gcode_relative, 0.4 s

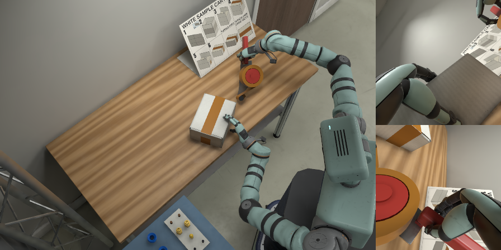R 565 -562 144, 19 -34 -92, 89 46 1, 16, tips 13 23 105, 18 52 105, 3 52 104. L 535 -233 65, 81 -38 -45, -41 19 -89, 78, tips 13 6 105, 18 -85 105, 3 -85 105. Base. Camera 387 535 1419, 21 -45 -87, -93 -36 -4

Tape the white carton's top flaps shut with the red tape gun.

T1 G91 G1 X13.2 Y25.9 Z17.7 A-7.2 B-4.3 C13.4 S1.5
T2 G91 G1 X0.0 Y0.0 Z0.0 A0.0 B0.0 C0.0 S63.0
